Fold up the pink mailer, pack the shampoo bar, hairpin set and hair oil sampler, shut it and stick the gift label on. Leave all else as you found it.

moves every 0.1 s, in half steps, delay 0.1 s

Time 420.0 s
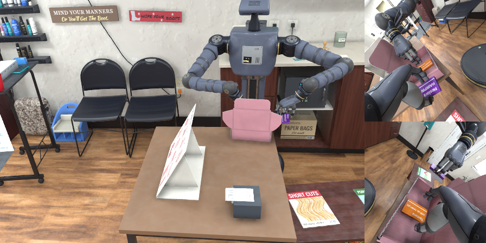C530 R574732655500600500597500474076t514502624i524592626m507593625r490541560l478540554e495695715 L626728646500600500598500478040t515481624i524426625m506426625r490457556l478459551e712676684

R405484524500504500500r500500504l500500503 L457500508
R401496525r500500502l500500502 L417502515500502500500
R401502524502504499500r500500502 L400502515e441510452
R401502524 L399502516500502500500
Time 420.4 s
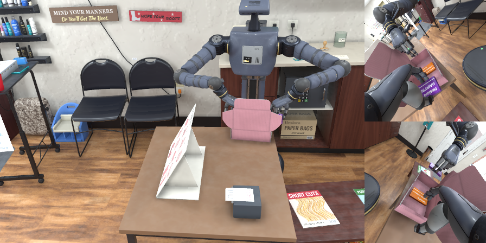C530 R552730661501600500596499471077t514501624i524593626m507593625r490541564l478540558e482693728 L611728648500600500597500477040t515481624i524426625m506426625r490457556l478459551e703678677

R403500525501502502500r500499501l501500501 L401504517
R403500525501504502500r500499501 L403510519500502500500
R402500519r500499501e466476555 L411528516498502501500
R399500510500504500500l500499501 L421548514498502501500
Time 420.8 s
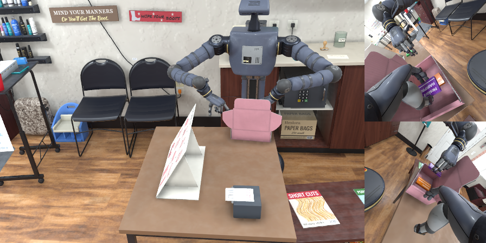C530 R531730666500600500595500469077t514501624i524593626m507593625r490540565l479540559e473689741 L590732652500600500597500476040t515481624i524426625m506426625r490457556l478459551e687682668

R399498497500504500500 L444572509
R401498488502504499500 L470586504
R406496476502506501500 L490574503e487530506
R408496468501506502500 L501548502
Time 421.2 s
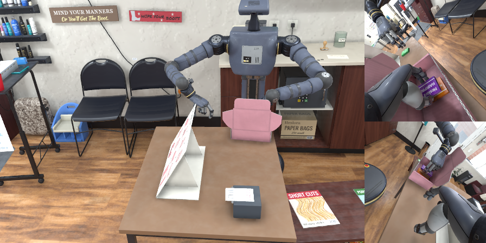C530 R509730663501600500594499466077t514501624i524593626m507593625r490540566l479539560e471686746 L581748653501600500597500475040t515481624i524426625m506426625r490457556l478459551e679690667

R406496462501504502500 L502522499
R409506463501504502500 L500508500
R420530466500506500500
R434552471
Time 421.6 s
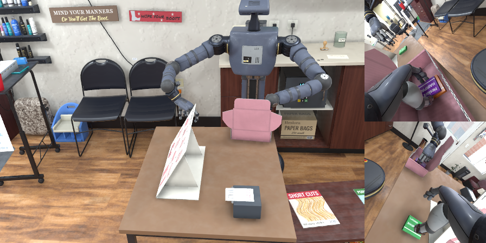C530 R489732656501600500593499462077t514501624i524593626m507593625r490540566l479539560e473686739 L581751653500600500597500475040t515481624i524426625m506426625r490457556l478459551e679691668

R460562482
R485558492
R498534499
R500510500499502502500
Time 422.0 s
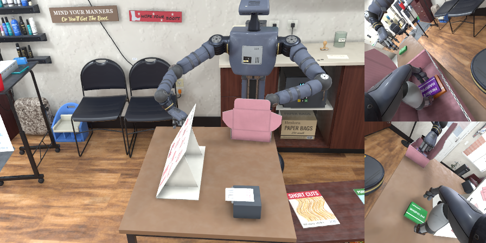C530 R484743653501600500592499462077t514501624i524593626m507593625r490540566l479539560e477690735 L581751653500600500597500475040t515481624i524426625m506426625r490457556l478459551e679691668

hold
hold
R502530499500502500500e501504498 Lt500488498i499505500m500505499
R502558499500504500500 Lt500496500i500502500m500502500
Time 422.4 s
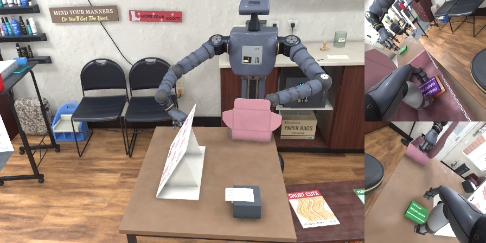C530 R484745653500600500592500460077t514501624i524593626m507593625r490540566l479539560e476690735 L581751653500600500597500475040t515481624i524426625m506426625r490457556l478459551e679691668

R502558499 Lt500501500i500499500m500499500
R500544500 Lt500502500i500498500m500498500
R500524500 Lt500503500i500497500m500497500
R500508500 Lt500504500i500496500m500496500
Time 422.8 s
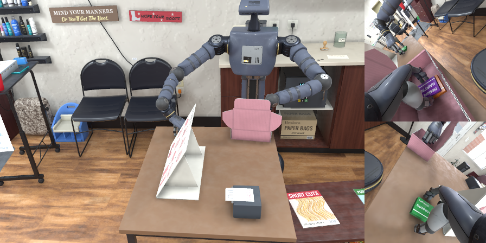C530 R484755653500600500591499459077t514501624i524593626m507593625r490540566l479539560e479694734 L581751653500600500597500475045t515484624i524424625m506424625r490457556l478459551e679691668

Lt500511500i500488500m500489500r500500503l500500503
Rm499500500 Lt500518500i500481500m500481500r500501504l500501503
Lt500517500i500483500m500483500r500502507l501502506
Lr500501504l500501504
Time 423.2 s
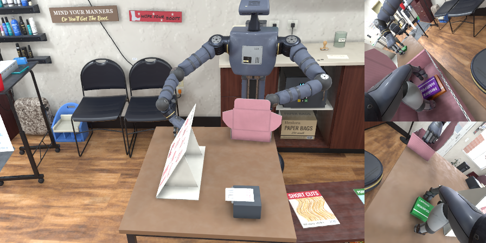C530 R484755653500600499591499459077t514501624i524593626m506593625r490540566l479539560e479694734 L581751653500600500597500475080t515501625i524406626m506406625r490459560l478460554e679691668

Rt501505500i500497500m500495501 L500480500t500504500i499497500r500499504l500500503
L502440499r500500502l500500502
Rt500505500i500496500m500495500 L510412499498498501500r500500502
Rt500505500i500496500m500495500 L523408502496494501500
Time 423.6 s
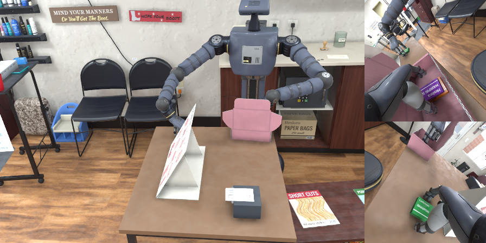C530 R484755653501600499591499459070t515505624i524590626m506590625r490540566l479539560e479694734 L582740653500600499597500476087t515505625i524403626m506403625r490459564l478460558e681686667

Rt500505500m500495500 L546418502492490500500r500501501l500500501e557452509
Ri500496500m500495500 L569438503487484499500r500501501e577454524
Rt500504500i500496500m500495500 L585456505486480502500r500501501e590464541
Rt500504500i500496500m500495500 L591466506486478502500
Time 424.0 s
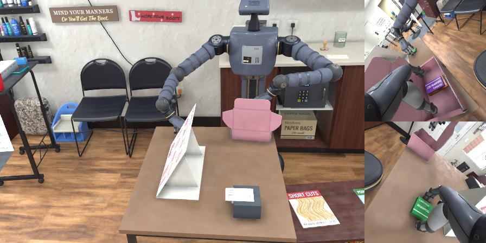C530 R484755653500600499591499459061t515510624i524586626m506586625r490540566l479539560e479694734 L596725654499600490599499487087t515505625i523403626m506403625r490460565l478460559e697677672

Rt500504500i500496500m500495500 L592468503484478500500r500500501l501501501
Rt500504500i500496500m500495500 L592468503484478500500
Rt500504500i500496500m500495500 L585472505485480500500
Rt500504500i500495500m500495500 L570478505487482499500
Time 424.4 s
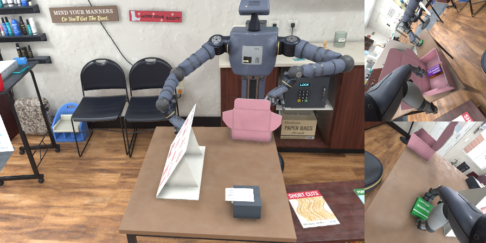C530 R484755653500600500591499459052t515514624i524583626m506580625r490540566l479539560e479694734 L617718654501598478600500504087t515505625i523403626m506403625r490460566l479461560e716671687

R500498500t500504500i500495500m500495500 L548486501492488500500
R499490498t500499500i500495500m500499500 L520494498
R499468498i500495500m500501500 L504500499
R499436498i500494500
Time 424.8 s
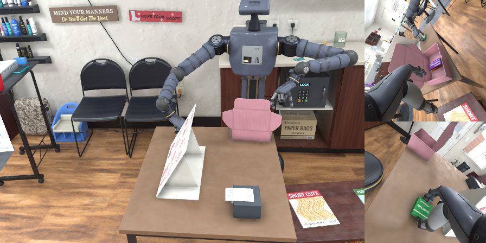C530 R484752653500600500591500459049t515514624i524577626m506578625r490540566l479539560e478693735 L623716654502597474600500509087t515505625i523403626m506403625r490460566l479461560e721669693

R500430500i500494500
R501460502i500494500
Ri500494500
Ri500494500
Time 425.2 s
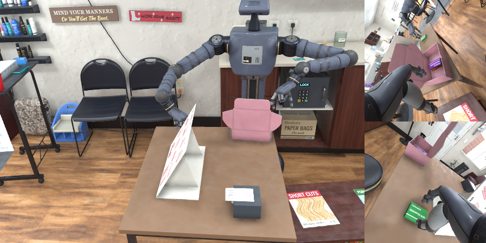C530 R484743653500600500591500459045t515514624i524570626m506579625r490540566l479539560e476690736 L623716655502597474600500509087t515505625i523403626m506403625r490460566l479461560e721669693

Ri500494500
Ri500494500
Ri500494500
R502496499i500494500
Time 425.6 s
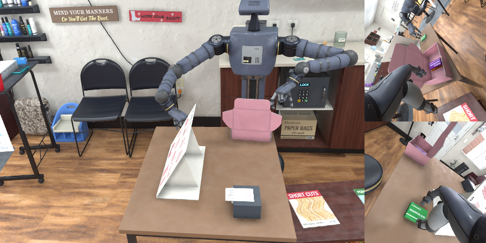C530 R484743653500600500591500459041t515514624i524562626m506579625r490540566l479539560e476690736 L623716654502597474600500509087t515505625i523403626m506403625r490460566l479461560e721669693

R514468504i500494500
R530432512500498500500i500493500
R555434526500496500500i500493500e478476531 L501498502
R581458536500494500500t500503500i499496499m500499500
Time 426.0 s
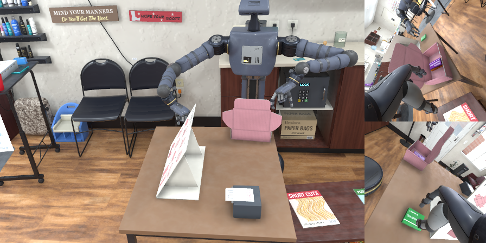C530 R490732656500600500592500461038t515514624i524554626m506579625r490540566l479539560e473686740 L623716654502597475600500509087t515505625i523403626m506403625r490460566l479461560e721669693

R594480540500492500500t500509499i499497498m500496499r500500499l500501499
R598494539501492498500t500507500i500498500m500495500r500500501l500501500
R600500532501492498500t500506500m500495500
R605500525499492498500t500505500m500496500r500500501
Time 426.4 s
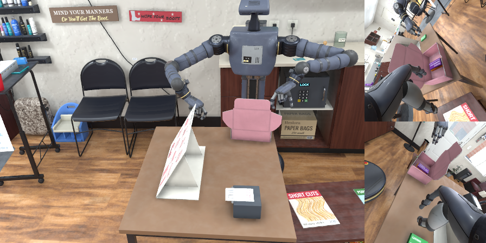C530 R512730664500600500594500466026t515521624i524552626m506574625r490540566l478540559e471687745 L623716654502597475600500509087t515505625i523403626m506403625r490460566l479461560e721669693

R606498514500494500500t500505500m500495500e509508481
R606498501500496500500t500505500m500495500l501499500e517510464
R605498489499496498500t500505500m500495500e526514451
R605500481499496498500t500505500m500495500
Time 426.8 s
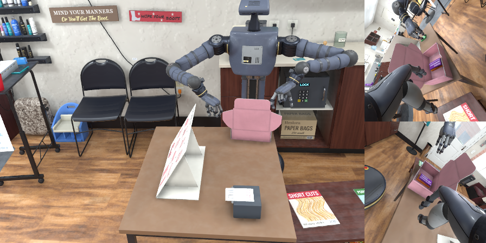C530 R535730665500600500595500470017t515527624i524551626m506568625r490540566l479539560e475690738 L623716655502597475600500509087t515505625i523403626m506403625r490460566l479461560e721669693

R603498475500496500500t500505500m500495500
R603498473500496500500t500505500m500495500
R603498473t500504500m500495500
R603500473499496498500t500504500m500495500
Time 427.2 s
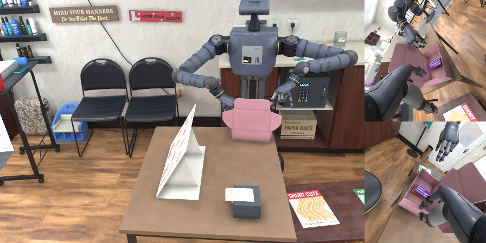C530 R558730659500600500596500472008t515533624i524551626m506562625r490540566l479539560e485693723 L623716654502597474600500509087t515505625i523403626m506403625r490460566l479461560e721669693

R601510474t500504500m500495500
R597526475500498500500t499504500m500495500e562512447
R574552482498498501500t499504500m500495500
R547576489t500504500m500495500
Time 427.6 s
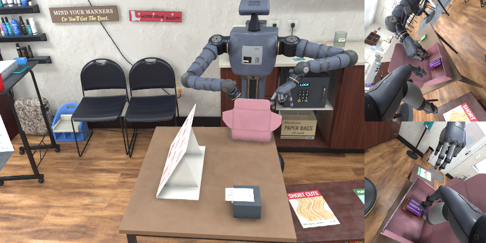C530 R579736654500600500597501475001t515538624i524551626m506556625r490540566l479539560e499697712 L623716654502597474600500509087t515505625i523403626m506403625r490460566l479461560e721669693

R522574496t500504500m500495500
R506552500t500504500
R500526500t500505499i499497499m500498499r500500499l500500499
Rt501510496i498495497m499495497r500500497l500500498
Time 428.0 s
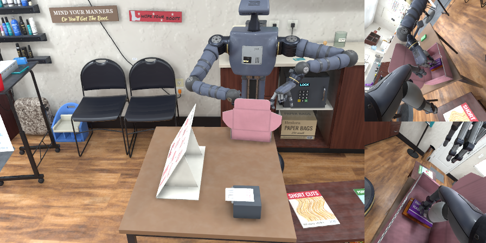C530 R582748653500600500597500475000t515541625i524551626m506551626r490540566l479539560e502702713 L623716654502597474600500509087t515505625i523403626m506403625r490460566l479461560e721669693

Rt501511496i498494497l501500497
Rt501503499i500498499m500498499r500500497
R498496501
R492464502t501496501i501505501m501505501
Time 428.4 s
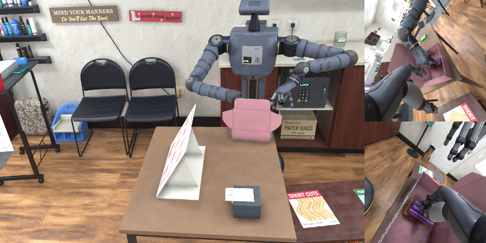C530 R581747653500600500597500475000t515542624i524550625m506551625r490540563l480539557e502702713 L623716654502597475600500509087t515505625i523403626m506403625r490460566l479461560e721669693

R485424504t500480502i503519503m500515502r500500501l500500501
R461416511t500471501i501536501m501534501r500500502l500500503
R432434517t500469500i500526500m500527500
R411462523502502499500i498517498m500521499r500500502e437474542
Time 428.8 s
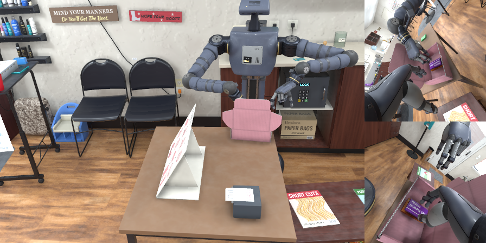C530 R573732655500600499597500475048t515516626i526580627m507579626r491540565l479539559e495695715 L623716654502597475600500509087t515505625i523403626m506403625r490460566l479461560e721669693

R399486526502504499500t500490499i498507498l500500501e435480556
R397498527
R399500526500502500500
R399500526500504500500
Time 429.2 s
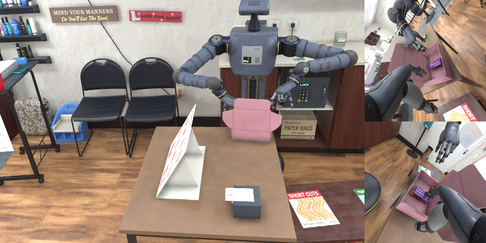C530 R551730661500600499596500472066t515506625i524587625m507588626r491540566l479539560e481692729 L623716654502597475600500509087t515505625i523403626m506403625r490460566l479461560e721669693

R397500527
R396502523502502501500
R395502517502504501500
R396500506500504500500
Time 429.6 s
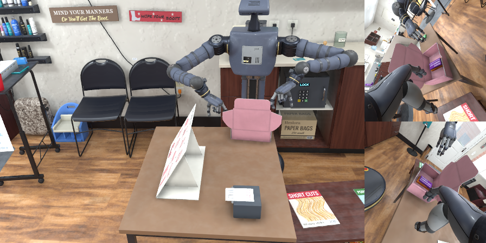C530 R528730666500600500595500470066t515506625i524587625m507588626r491540566l479539560e473689742 L623716655502597475600500509087t515505625i523403626m506403625r490460566l479461560e721669693

R396500494500504500500e484480525
R398502478501504502500
R400502468501504502500
R401504463501506502500
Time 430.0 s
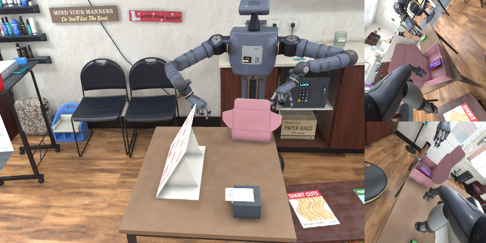C530 R505730662500600500594500467066t515506625i524587625m507588626r491540566l479539560e471686745 L623716655502597474600500509087t515505625i523403626m506403625r490460566l479461560e721669693

R404508460
R415530463500504500500
R427556470500504500500
R451580480
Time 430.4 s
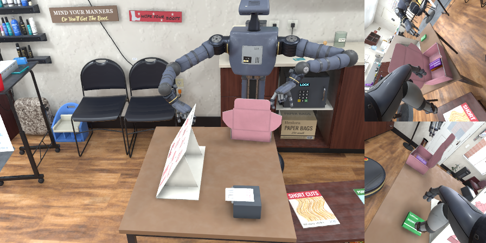C530 R486737655501600500593499464066t515506625i524587625m507588626r491540566l479539560e475687737 L623716655502597474600500509087t515505625i523403626m506403625r490460566l479461560e721669693

R479596491
R495584497
R498558501
R500530500
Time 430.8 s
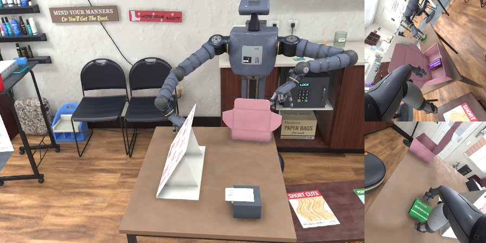C530 R483754653501600500593499463066t515506625i524587625m507588626r491540566l479539560e479694733 L623716654502597475600500509087t515505625i523403626m506403625r490460566l479461560e721669693

R502510499
hold
hold
Rt500505500i500495500m500495500
hold
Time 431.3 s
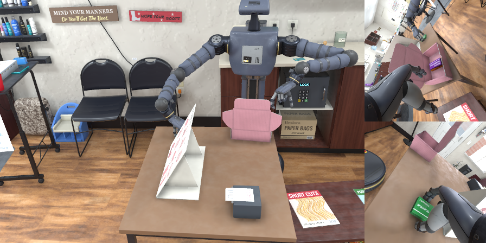C530 R483755653501600499593499463065t515506625i524587625m507587625r491540566l479539560e480694733 L623716655502597474600500509087t515505625i523403626m506403625r490460566l479461560e721669693

Ri500495500
Rt500504500i500495500m500495500
Ri500495500m500495500
Rt500504500i500495500m500495500
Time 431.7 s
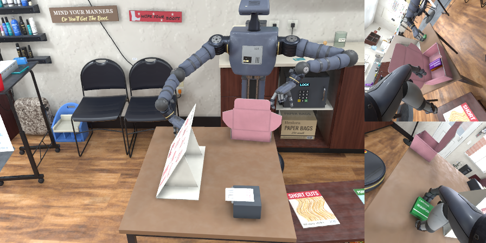C530 R483755653500600499593499463055t515510625i524580625m507582625r491540566l479539560e480694733 L623716655502597474600500509087t515505625i523403626m506403625r490460566l479461560e721669693

Rt500504500i500495500m500495500
Rt500504500i500495500m500495500
Rt500504500i500495500m500495500
Rt500500499i500498500m500495500
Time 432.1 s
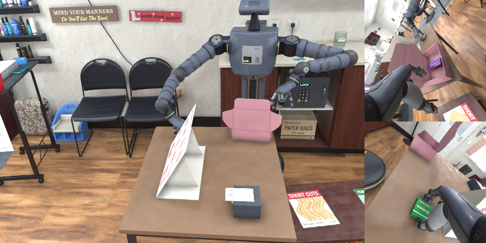C530 R483755653500600499593499463048t515513625i524575626m507576625r491540566l479539560e480694733 L623716655502597474600500509087t515505625i523403626m506403625r490460566l479461560e721669693

Rt500504500m500498500
Rt500510499i499496499m499497499r499501498l500501498
Rt501516498i499494499m499495498r500500497l501500497
Ri499493499m499494498l501500497
Rt501516498i499491499m500492498r500500497l501500497
Rr500500497
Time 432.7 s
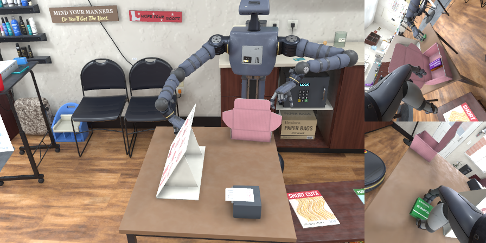C530 R483755653501600499593499463045t515515624i524575625m506575625r491540563l479539557e480694733 L623716655502597474600500509087t515505625i523403626m506403625r490460566l479461560e721669693

Rr500500497l500500498
Rr500500497l500500498
hold
Rr500501498l500501498
hold
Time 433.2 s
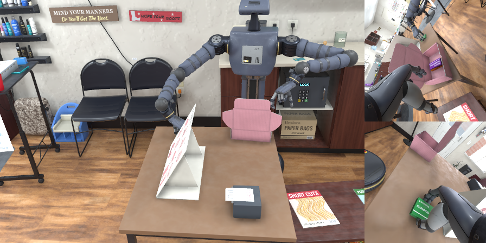C530 R483755653501600499593499463045t515514624i524574626m506575625r491541558l479540553e480694733 L623716655502597474600500509087t515505625i523403626m506403625r490460566l479461560e721669693

hold
Rt500515498r499501499l500501499
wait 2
Rr500501499l500501499
R498498501e494492502
R498490501
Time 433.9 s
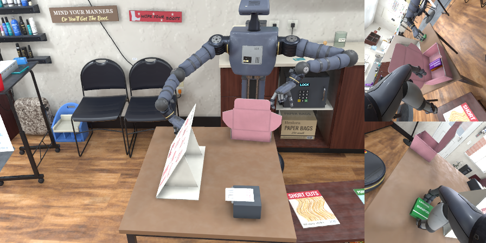C530 R483755653501600499593499463045t515514624i524574626m506575625r490542557l478541552e479694733 L623716655502597474600500509087t515505625i523403626m506403625r490460566l479461560e721669693

R498470501r500501499
R502438499
R501430502
R501458502
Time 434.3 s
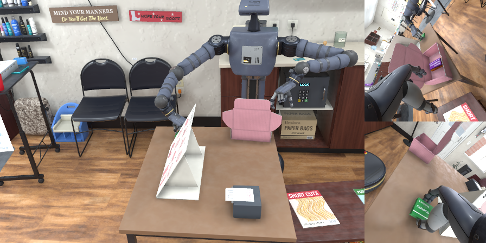C530 R483746653500600499593500463045t515514624i524574626m506575625r490542556l478542551e476690735 L623716654502597475600500509087t515505625i523403626m506403625r490460566l479461560e721669693

R500488500
hold
hold
R517460508
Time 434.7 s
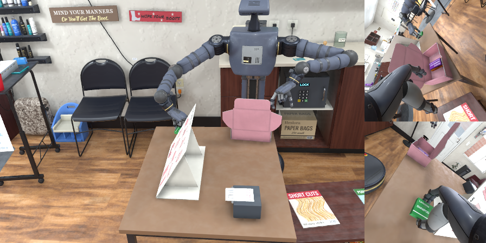C530 R483743653500600500593500463045t515514624i524574626m506575625r490542556l478542551e476689735 L623716654502597475600500509087t515505625i523403626m506403625r490460566l479461560e721669693

R538424516500498500500
R566432527500496500500
R587464536500496500500e481490536
R596486540500494500500e485496535
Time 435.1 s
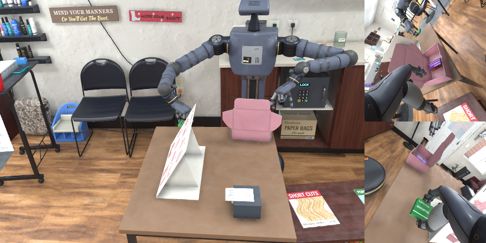C530 R494731658500600500594500465045t515514624i524574626m506575625r490543556l478542551e472686742 L623716655502597475600500509087t515505625i523403626m506403625r490460566l479461560e721669693

R600496539e492502523
R604500531501496498500
R606498522499494498500
R607500510499494498500
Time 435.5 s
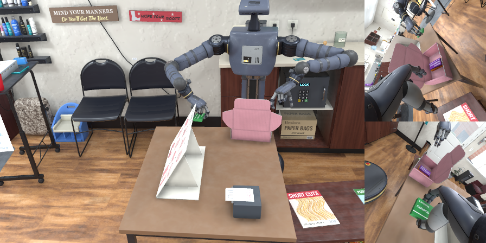C530 R516730665500600500595500469045t515514624i524574626m506575625r490543556l478542551e471687745 L623716655502597474600500509087t515505625i523403626m506403625r490460566l479461560e721669693

R607500497500496500500
R606498487500496500500
R604496479e535512438
R605498475499498498500e540508435
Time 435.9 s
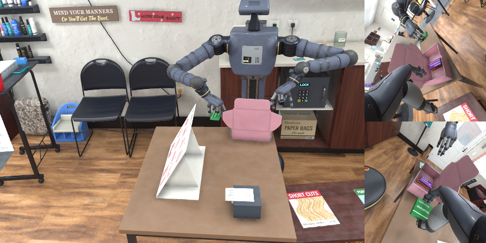C530 R539730664500600500596500472045t515514624i524574626m506575625r490543556l478542551e478691734 L623716654502597475600500509087t515505625i523403626m506403625r490460566l479461560e721669693

R605498473499498498500
R603498473500498500500
R603500473500498500500
R601512476
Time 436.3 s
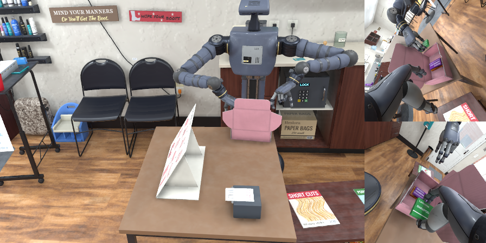C530 R562730658500600500596500473045t515514624i524574626m506575625r490543556l478542551e490693719 L623716654502597474600500509087t515505625i523403626m506403625r490460566l479461560e721669693

R595528476498498499500
R572558482
R543580490500498500500
R518570497
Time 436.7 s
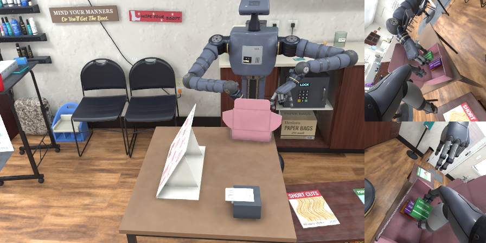C530 R581739653500600500597500475045t515514624i524574626m506575625r490543556l478542551e502700712 L623716654502597474600500509087t515505625i523403626m506403625r490460566l479461560e721669693

R504546499
R498522501
hold
hold
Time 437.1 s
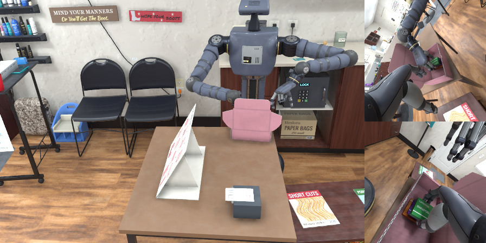C530 R582748653500600500597500475045t515514624i524574626m506575625r490543556l478542551e503702713 L623716654502597474600500509087t515505625i523403626m506403625r490460566l479461560e721669693

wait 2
Rt501512499i500494499m500494499
Rt500504500i500498500m500498500
Rt500499500i500501500m500501500
Rt500498500i500502500m500502500
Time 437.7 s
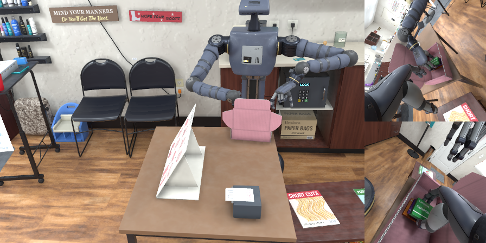C530 R582748653500600500597500475046t514513624i524575626m506575626r490543556l478542551e503702713 L623716654502597475600500509087t515505625i523403626m506403625r490460566l479461560e721669693

Rt500497500i500504500m500503500
Rt500496500i500504500m500504500
Rt500490500i500513500m500513500r500500503l501498502
Rt500483500i500520500m500520500r500499503l500499503
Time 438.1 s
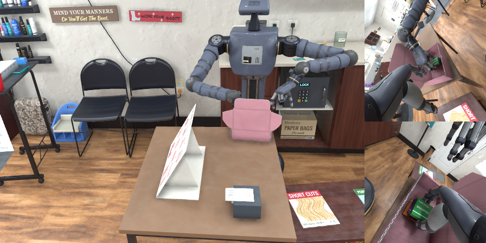C530 R582748653500600500597500475055t514509625i524579626m506579626r490543556l478542551e503702713 L623716654502597475600500509087t515505625i523403626m506403625r490460566l479461560e721669693

Rt501488500r500498507l501498506
Rr500499504l500499505
Rl500499502
Rr500500502l500500502
